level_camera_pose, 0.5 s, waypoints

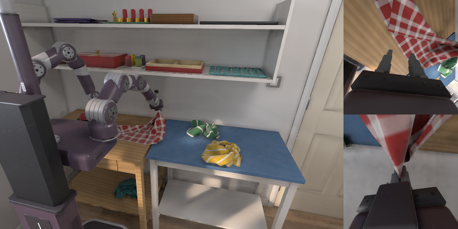R -87 588 1371, 22 69 69, -97 22 8, 7. L -407 574 1129, 25 92 31, 82 -37 45, 45. Base. Camera 1537, 0 42 91, 100 -1 0
R478647593522569569403522508007 L398643532525592531582463545045 B500500500

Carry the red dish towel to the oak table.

R471645595520566573403522506003 L387645541513597522568475569042
